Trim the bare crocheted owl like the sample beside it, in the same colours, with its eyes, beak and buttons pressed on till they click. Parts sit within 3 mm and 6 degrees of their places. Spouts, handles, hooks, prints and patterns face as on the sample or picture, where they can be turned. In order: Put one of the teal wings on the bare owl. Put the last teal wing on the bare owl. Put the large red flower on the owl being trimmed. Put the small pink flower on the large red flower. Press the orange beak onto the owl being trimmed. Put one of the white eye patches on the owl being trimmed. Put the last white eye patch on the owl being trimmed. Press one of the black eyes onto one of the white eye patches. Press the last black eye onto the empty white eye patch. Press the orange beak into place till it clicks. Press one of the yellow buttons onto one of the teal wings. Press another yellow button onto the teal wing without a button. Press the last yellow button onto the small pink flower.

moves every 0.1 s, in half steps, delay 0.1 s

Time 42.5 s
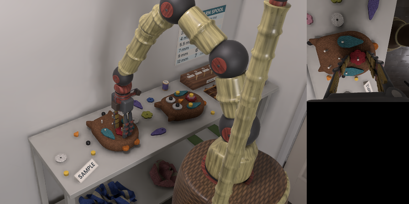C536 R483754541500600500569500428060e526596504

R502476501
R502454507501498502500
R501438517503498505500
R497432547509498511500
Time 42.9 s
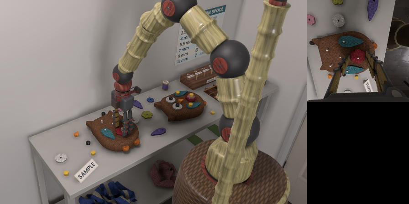C536 R483748542499600501570501428052e530592501

R494436577518500518500
R491452602526498524500
R491468610530498525500
R490484614525498520500
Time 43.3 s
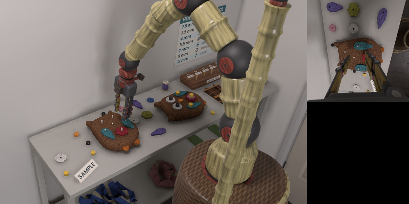C536 R481737557486598514569520430049e538588502

R488492618519498512500
R490504618503496497500
R492516614489496482500
R492528606476498476500
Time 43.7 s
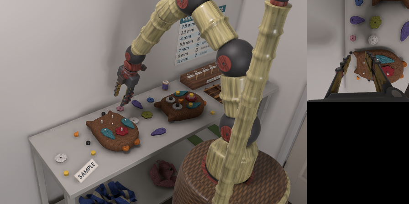C536 R478736581482596521570528434049e535595514

R494542590474498476500
R497554566477498481500
R500560544484498485500
R500552521492500491500
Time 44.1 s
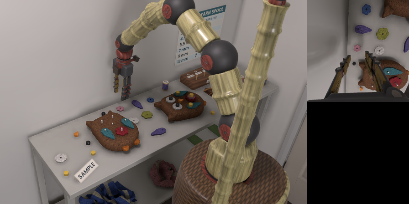C536 R477746599498600502573504432049e527614531

R500538508499500498500
R500520500
R501510496
hold
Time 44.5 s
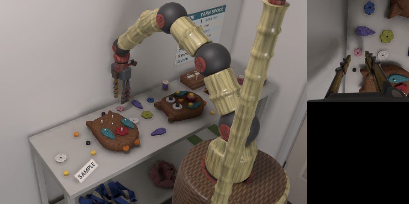C536 R477754601500600500573500432049e526619534

R501498498500500500500
R501496498
hold
hold
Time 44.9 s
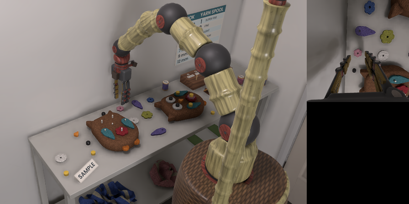C536 R477754601500600500573500432049e526619534

hold
hold
R499496496
hold
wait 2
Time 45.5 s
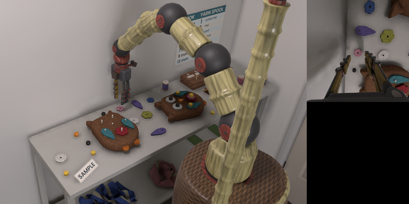C536 R477754601500600500573500432049e525619534

R501504496500506500500
R501516496500510500500
R501536496500514500500
R501550498500514500500
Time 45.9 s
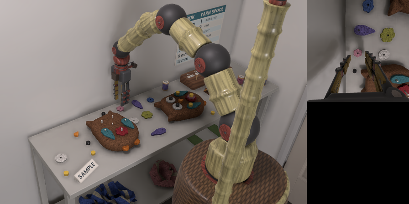C536 R477758600500600500569500428049e525622535

R501552498500510500500
R501544498
R502526499
R503512497
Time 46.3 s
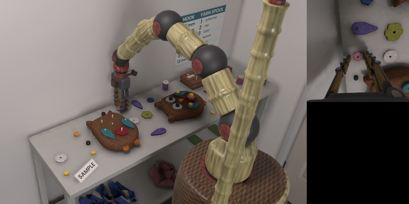C536 R477768601500600499566499425049e523628537

hold
R501500496
hold
hold
R501498498500500500490
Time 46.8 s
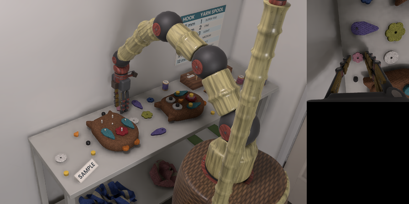C536 R477768601500600500566500425050e523628537

R501494498500500500490
R501494498500500500490
hold
R501496496500500500492
hold
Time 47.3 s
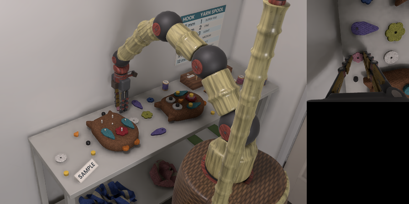C536 R477768601500600500566500425038e523628537

hold
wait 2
R501486498
R501474498
R501452498
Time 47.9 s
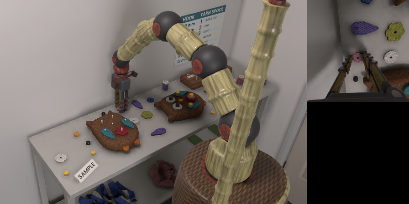C536 R477766601500600500566500425038e523627537

R502436492
R502412480
R502404463
R505406439
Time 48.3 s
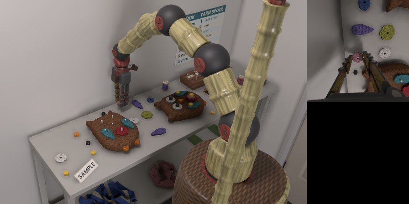C536 R477753598500600500566500425038e526615531

R508424415500498500500
R510446396
R510464388498498499500
R512482382498496499500
